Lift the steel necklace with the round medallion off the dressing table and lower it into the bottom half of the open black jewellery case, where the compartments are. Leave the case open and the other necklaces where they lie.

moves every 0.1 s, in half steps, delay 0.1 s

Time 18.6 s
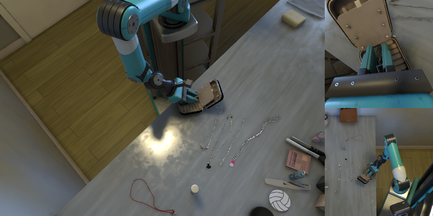C563 R514698360579560491488500401016e460597368

R498484501
R494466502
R482440503
R466420503500500500540
R450414507499500498540
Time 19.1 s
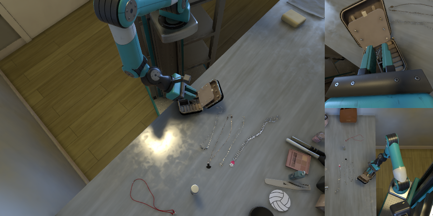C563 R512688361579560490488500401018e460589372

R442424507499500498531
R450444505
R466466503
R484486502
hold
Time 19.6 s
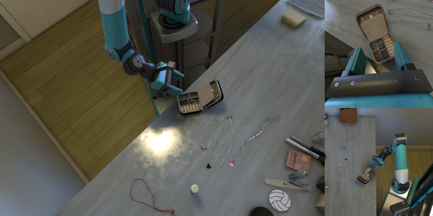C563 R500673362580560490488500401060e457574387

R500500500
hold
hold
hold
hold
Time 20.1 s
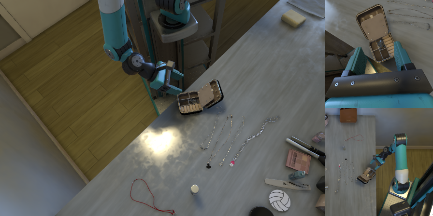C563 R500673362580560490488500401060e457573388

hold
hold
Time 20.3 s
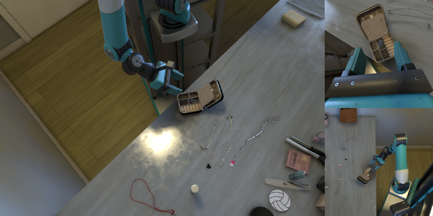C563 R500673362580560490488500401060e457573388

hold
R500500500
done
